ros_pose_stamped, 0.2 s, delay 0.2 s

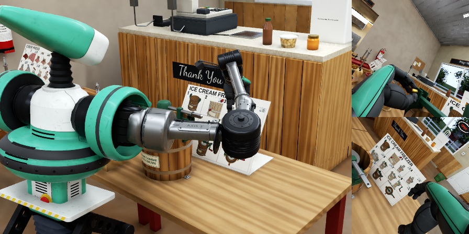R 521 -301 334, 5 2 -100, 98 21 5, 71, tips 14 4 124, 24 89 126, 6 90 126, -10 41 67, -21 39 59. L 544 134 247, 99 -13 -9, -16 -85 -51, 7, tips 16 -36 125, 24 -59 126, 5 -57 125, -10 -43 56, -22 -42 51. Base. Camera -757 -897 846, 78 51 -36, 53 -85 -4
right_pose: {position: {x: 0.5207, y: -0.3015, z: 0.3335}, orientation: {x: 0.627, y: 0.779, z: 0.021, w: 0.013}}
right_gripper: {position: 0.0707}
right_thumb: {thumb_x: 0.0145, thumb_y: 0.0039, thumb_z: 0.1244}
right_index: {index_x: 0.0240, index_y: 0.0893, index_z: 0.1255}
right_middle: {middle_x: 0.0058, middle_y: 0.0899, middle_z: 0.1258}
right_ring: {ring_x: -0.0098, ring_y: 0.0405, ring_z: 0.0665}
right_little: {little_x: -0.0213, little_y: 0.0387, little_z: 0.0594}
left_pose: {position: {x: 0.5437, y: 0.1342, z: 0.2468}, orientation: {x: -0.699, y: 0.240, z: -0.660, w: 0.135}}
left_gripper: {position: 0.0072}
left_thumb: {thumb_x: 0.0162, thumb_y: -0.0359, thumb_z: 0.1246}
left_index: {index_x: 0.0236, index_y: -0.0587, index_z: 0.1257}
left_middle: {middle_x: 0.0055, middle_y: -0.0574, middle_z: 0.1254}
left_ring: {ring_x: -0.0104, ring_y: -0.0431, ring_z: 0.0559}
left_little: {little_x: -0.0222, little_y: -0.0420, little_z: 0.0508}
base: {forward: 0.0000, left: 0.0000, turn_left: 0.000}

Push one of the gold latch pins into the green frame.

right_pose: {position: {x: 0.5213, y: -0.3016, z: 0.3332}, orientation: {x: 0.627, y: 0.779, z: 0.020, w: 0.013}}
right_gripper: {position: 0.0704}
right_thumb: {thumb_x: 0.0146, thumb_y: 0.0033, thumb_z: 0.1245}
right_index: {index_x: 0.0240, index_y: 0.0899, index_z: 0.1255}
right_middle: {middle_x: 0.0058, middle_y: 0.0897, middle_z: 0.1258}
right_ring: {ring_x: -0.0098, ring_y: 0.0406, ring_z: 0.0666}
right_little: {little_x: -0.0211, little_y: 0.0387, little_z: 0.0594}
left_pose: {position: {x: 0.5458, y: 0.1336, z: 0.2465}, orientation: {x: -0.699, y: 0.241, z: -0.660, w: 0.136}}
left_gripper: {position: 0.0131}
left_thumb: {thumb_x: 0.0163, thumb_y: -0.0330, thumb_z: 0.1247}
left_index: {index_x: 0.0239, index_y: -0.0627, index_z: 0.1259}
left_middle: {middle_x: 0.0055, middle_y: -0.0611, middle_z: 0.1255}
left_ring: {ring_x: -0.0107, ring_y: -0.0426, ring_z: 0.0558}
left_little: {little_x: -0.0218, little_y: -0.0420, little_z: 0.0507}
base: {forward: 0.0001, left: -0.0001, turn_left: 0.000}
